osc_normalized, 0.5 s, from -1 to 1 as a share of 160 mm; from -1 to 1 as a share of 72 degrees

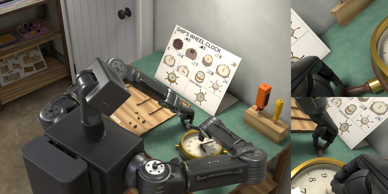R 555 -100 863, -6 20 -98, 95 31 0, 0, tips 14 41 103, 20 46 105, 5 37 102, -9 37 47, -18 35 43. L 639 17 818, -4 -11 -99, -94 35 0, 6, tips 10 -25 104, 13 -50 106, 6 -38 53, -9 -36 47, -19 -35 43. Base. Camera -530 -652 2054, 61 48 -63, 61 -79 -1

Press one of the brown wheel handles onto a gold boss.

[-0.018, -0.017, 0.000, 0.000, 0.000, 0.000, 0.99, 0.000, 0.000, 0.000, 0.000, 0.000, 0.000, 0.000, 0.000, 0.000, 0.000, 0.000, 0.000, 0.000, 0.000, 0.000, 0.095, -0.133, 0.012, 0.129, -0.054, -0.039, 0.75, 0.016, 0.047, 0.001, -0.001, -0.059, -0.007, 0.000, 0.007, 0.019, 0.001, 0.011, 0.012, 0.001, 0.007, 0.010, 0.000, 0.000, 0.000]
